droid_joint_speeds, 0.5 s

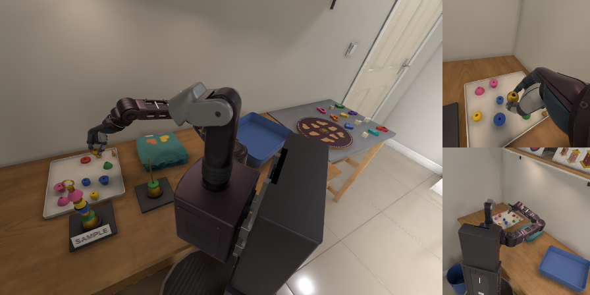R joints 87 42 -73 107 72 -64 70, 537 -29 152, -5 48 -87, 99 12 0, 11, tips 13 23 104, 13 55 105, 6 38 53, -8 35 49, -18 34 44. Torso joints 529. Base. Camera -62 280 656, 28 -72 -63, -90 -43 10

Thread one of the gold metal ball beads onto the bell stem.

[0.02, 0.28, 0.25, 0.20, 0.76, -0.09, -0.79, 1.00, 0.000, 0.000, 0.000, 0.000, 0.000, 0.000, 0.000, 0.000, 0.000, 0.000, 0.000, 0.000, 0.000, 0.000, 0.000, 0.000, 0.000, 0.000, 0.000]
